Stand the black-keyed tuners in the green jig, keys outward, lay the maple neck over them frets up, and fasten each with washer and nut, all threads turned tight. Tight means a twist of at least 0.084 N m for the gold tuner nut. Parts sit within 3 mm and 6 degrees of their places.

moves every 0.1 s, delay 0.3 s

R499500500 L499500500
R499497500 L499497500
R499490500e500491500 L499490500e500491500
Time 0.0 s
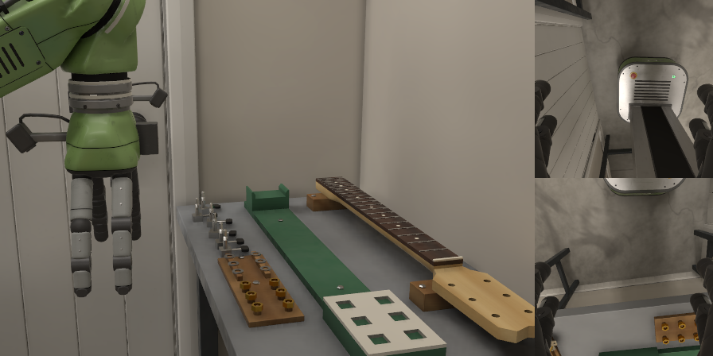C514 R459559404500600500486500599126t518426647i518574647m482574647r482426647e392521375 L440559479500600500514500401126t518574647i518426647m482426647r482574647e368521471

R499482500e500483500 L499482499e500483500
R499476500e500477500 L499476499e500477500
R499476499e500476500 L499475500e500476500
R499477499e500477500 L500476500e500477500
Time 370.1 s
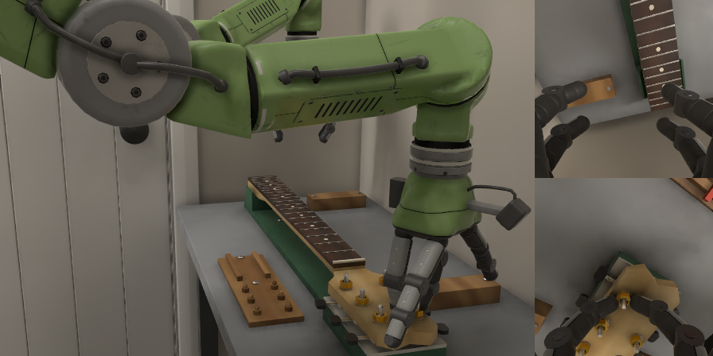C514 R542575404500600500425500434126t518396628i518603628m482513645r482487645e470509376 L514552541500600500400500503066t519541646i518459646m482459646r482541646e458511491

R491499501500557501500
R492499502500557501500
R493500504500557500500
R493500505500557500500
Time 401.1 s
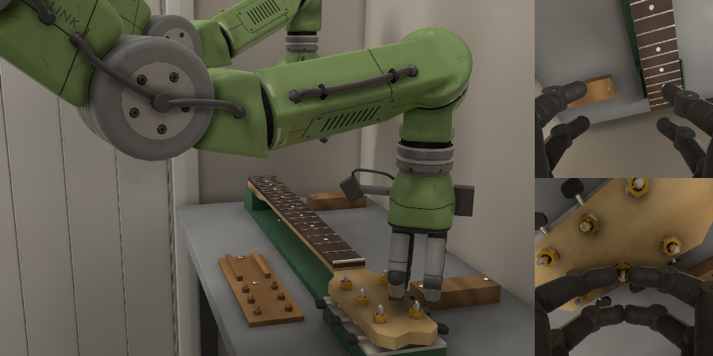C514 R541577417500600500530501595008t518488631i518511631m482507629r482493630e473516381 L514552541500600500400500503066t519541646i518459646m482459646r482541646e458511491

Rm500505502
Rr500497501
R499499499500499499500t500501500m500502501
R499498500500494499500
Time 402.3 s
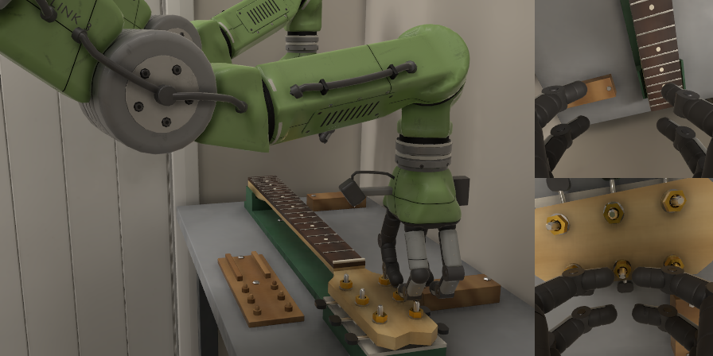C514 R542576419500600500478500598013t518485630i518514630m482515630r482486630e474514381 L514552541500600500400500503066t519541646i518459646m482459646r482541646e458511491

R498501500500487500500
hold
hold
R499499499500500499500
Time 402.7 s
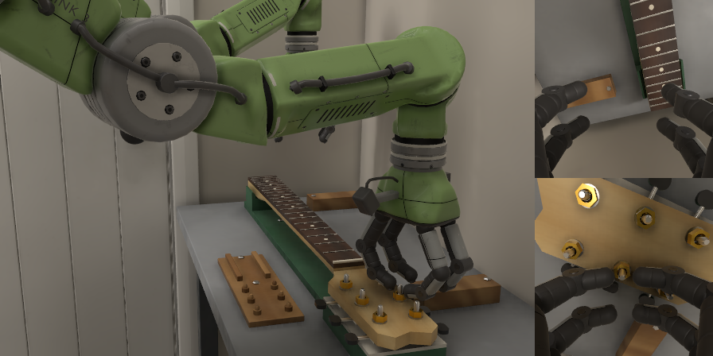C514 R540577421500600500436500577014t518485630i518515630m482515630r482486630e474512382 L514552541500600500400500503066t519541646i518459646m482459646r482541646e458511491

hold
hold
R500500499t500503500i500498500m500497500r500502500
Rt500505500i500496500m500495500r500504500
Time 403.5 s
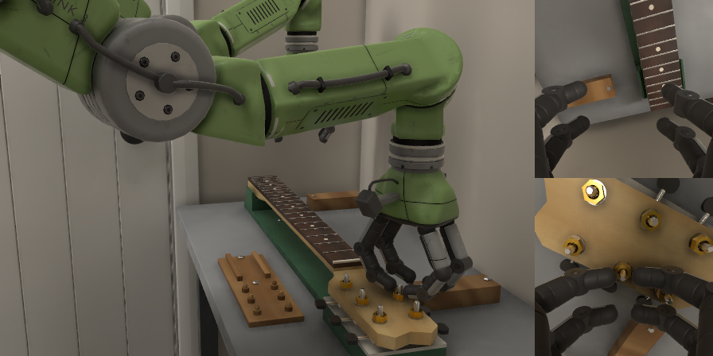C514 R540577421501600500432500574010t518488630i518514630m482513631r482487630e473512382 L514552541500600500400500503066t519541646i518459646m482459646r482541646e458511491

Rt500500499i500499500m500498500r500502500
Rt500507496i500490494m500492494r500508495
Rt500514492i500481488m500483487r500516488
Rt500515491i500479485m500481485r500519485
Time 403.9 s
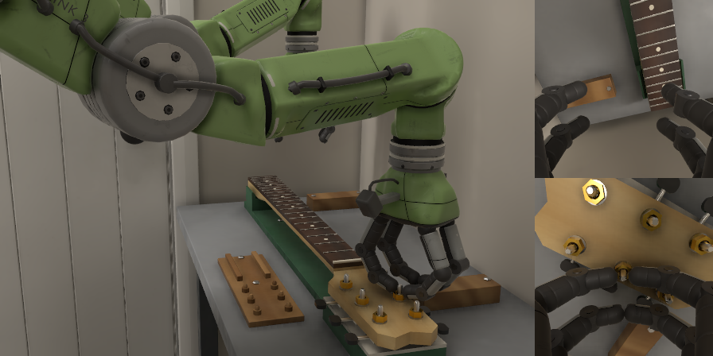C514 R540577421501600500432500574009t518487631i518512631m482507631r482493630e473512382 L514552541500600500400500503066t519541646i518459646m482459646r482541646e458511491

Rt500515490i500477484m500481486r500519486
R499500499500503500500t500516489i500476483m500480485r500520485
R499500498500506500500i500475482m500479485
R500500498501510500500t500517489m500479484r500521484
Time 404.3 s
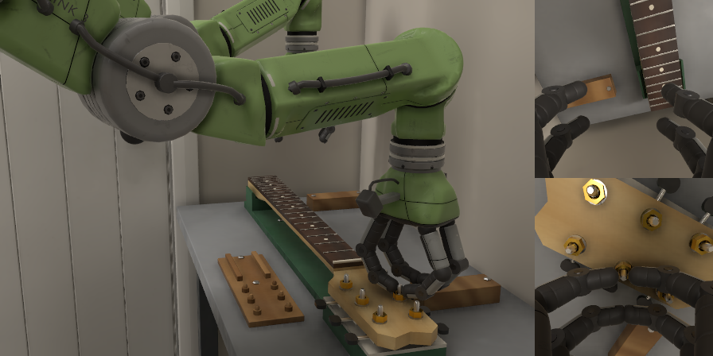C514 R541577421501600500432501574007t518489631i518512631m482506629r482494629e473512382 L514552541500600500400500503066t519541646i518459646m482459646r482541646e458511491

R500500498501512500500t500517488i500474481m500478483
R500500498500512500500
R500500498500512500500
R499500498500511500500
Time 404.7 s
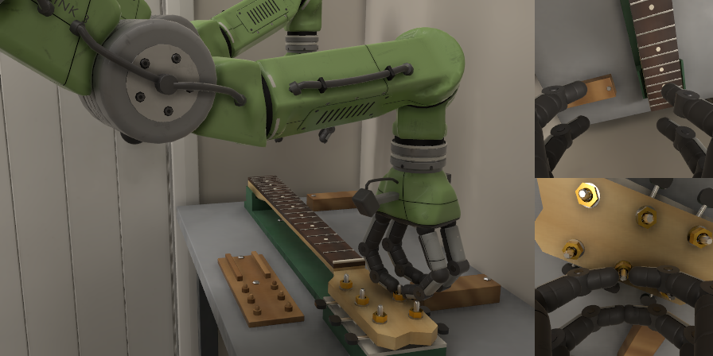C514 R541577421501600500441500581007t518489631i518512631m482506629r482494629e473512382 L514552541500600500400500503066t519541646i518459646m482459646r482541646e458511491

R499500498500511500500
R499500498500510500500
R499500498500510500500
R499500498501510500500
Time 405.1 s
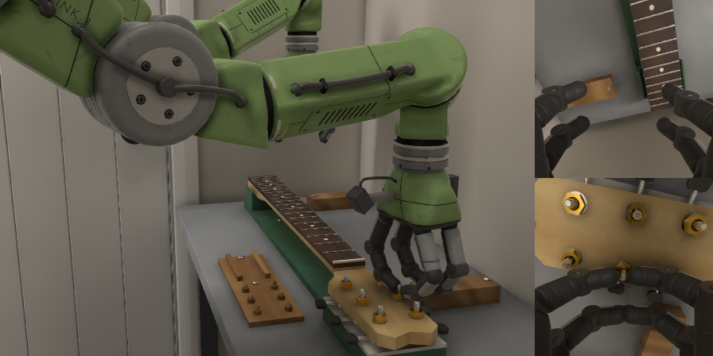C514 R541577420500600500455500589007t518489631i518512631m482506629r482494629e474513382 L514552541500600500400500503066t519541646i518459646m482459646r482541646e458511491

R499500498501509500500
R499500498500509500500
R499500498500509500500
R499500498500508500500
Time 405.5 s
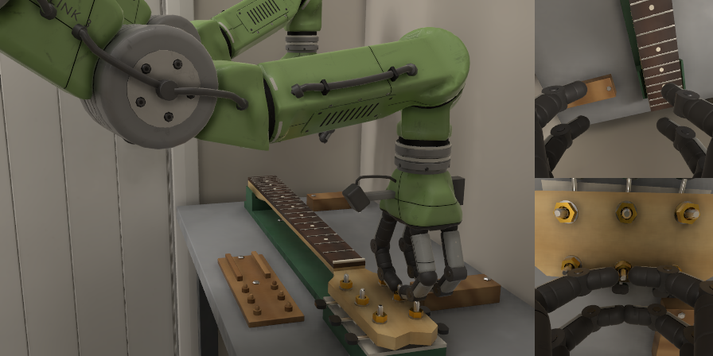C514 R542577419500600500469500595007t518489631i518512632m482506629r482494629e474513382 L514552541500600500400500503066t519541646i518459646m482459646r482541646e458511491

R499500498500508500500
R499500498500508499500
R499500498500508499500
R499500499500508500500
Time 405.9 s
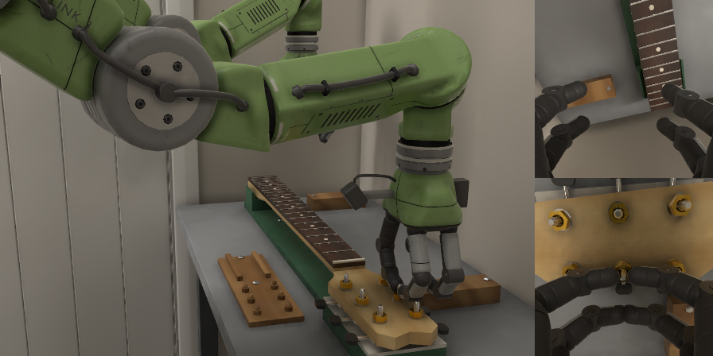C514 R542577419500600500481500598007t518489631i518512632m482506629r482494629e474514381 L514552541500600500400500503066t519541646i518459646m482459646r482541646e458511491

R499500499500508500500
R498500499500507500500
R498500499500507500500
R498500499500507500500
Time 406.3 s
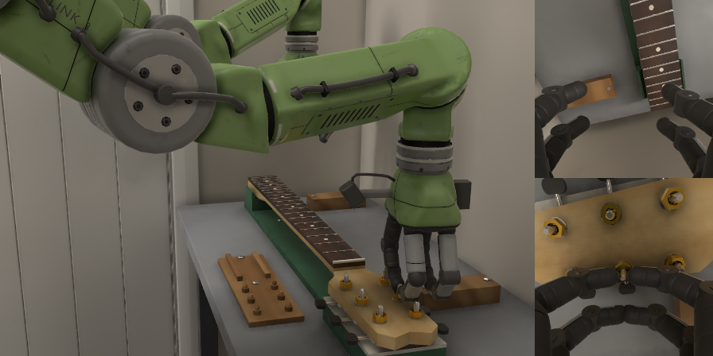C514 R542577418500600500492500600007t518489631i518512632m482506629r482494629e474514381 L514552540500600500400500503066t519541646i518459646m482459646r482541646e458511491

R498500499500506500500
R498500499500504500500
hold
hold
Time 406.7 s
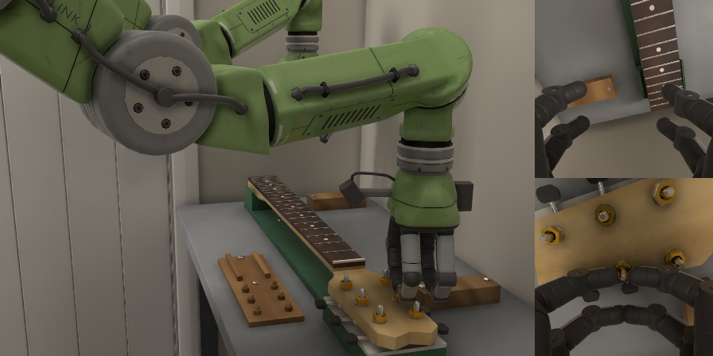C514 R542577418500600500502500600007t518489631i518512632m482506629r482494629e473515381 L514552540500600500400500503066t519541646i518459646m482459646r482541646e458511491

Rt500509494i500486491m500488492r500512492
Rt500501500i500499500m500499500r500501500
Rt500499500i500501500m500501500r500499500
Rt500498500i500502500m500502500r500498500
Rt500497500i500503500m500502500r500498500
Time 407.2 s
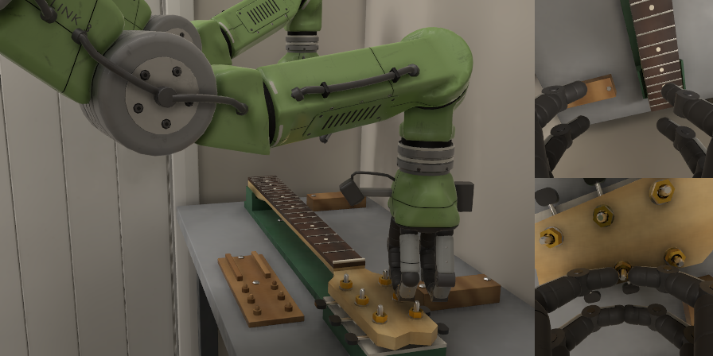C514 R542577418500600500504500600007t518489631i518512632m482506629r482494629e473515381 L514552541500600500400500503066t519541646i518459646m482459646r482541646e458511491

Rt500497500i500504500m500503500r500497500
Rt500497499m500506500r500494500
Rt500499499i500501499m500506500
hold
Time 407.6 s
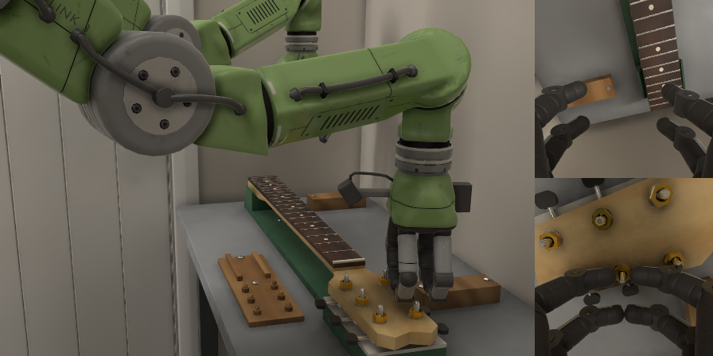C514 R541577418500600500504500600010t518487631i518513632m482508630r482492630e473515381 L514552541500600500400500503066t519541646i518459646m482459646r482541646e458511491

Rt500501500m500503501r500498501
R500498499
R500495499
R499490501500498500500r500499500
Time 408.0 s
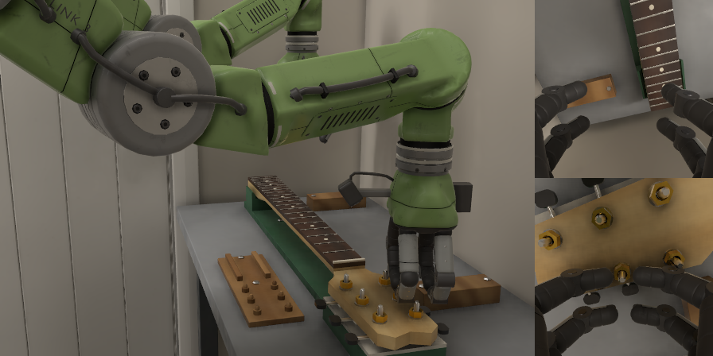C514 R541577418500600500504500600015t518484630i518515631m482514630r482487630e473515381 L514552541500600500400500503066t519541646i518459646m482459646r482541646e458511491

R498484503500494500500
R497483511500482500500
R495487522500465500500
R493495528500457500500
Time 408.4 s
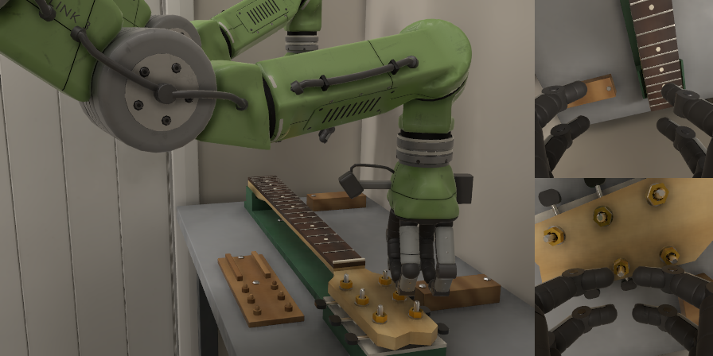C514 R541574418500600500502500600014t518485630i518515631m482515631r482486631e474514381 L514552541500600500400500503066t519541646i518459646m482459646r482541646e458511491

R492506526500459500500
R494512519501470500500
R497514508501486500500
R499512500
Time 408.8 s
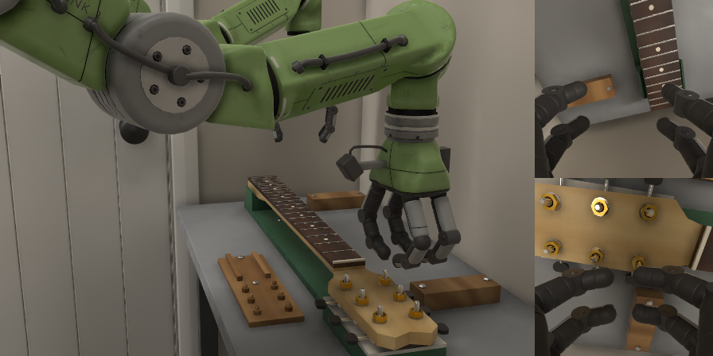C514 R539571428500600499452501588014t518485630i518515631m482515631r482485630e475511385 L514552541500600500400500503066t519541646i518459646m482459646r482541646e458511491

R499508498
R499505498
hold
hold
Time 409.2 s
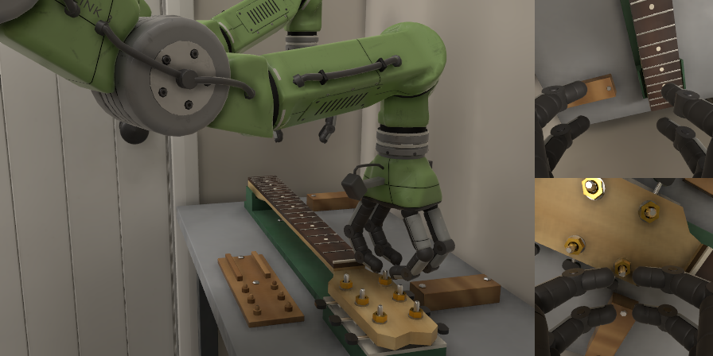C514 R538577432500600500436500577014t518485630i518515631m482515631r482485630e475512387 L514552541500600500400500503066t519541646i518459646m482459646r482541646e458511491

hold
Rt500505500i500495500m500495500r500505500
hold
Rt500505500i500495500m500495500r500505500
Rt500499500i500495500m500495500r500505500
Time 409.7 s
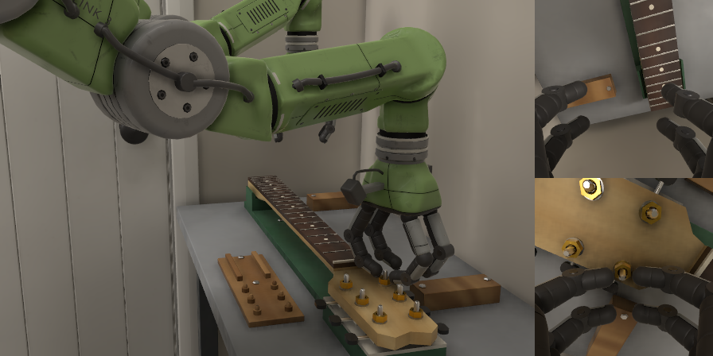C514 R538577432500600500436500577014t518485630i518515631m482515631r482485630e475513386 L514552541500600500400500503066t519541646i518459646m482459646r482541646e458511491

Ri500499499m500495500r500505500
Rm500495500r500505500
Rt500504498i500494496m500496497r500504497
Ri500493497m500496496
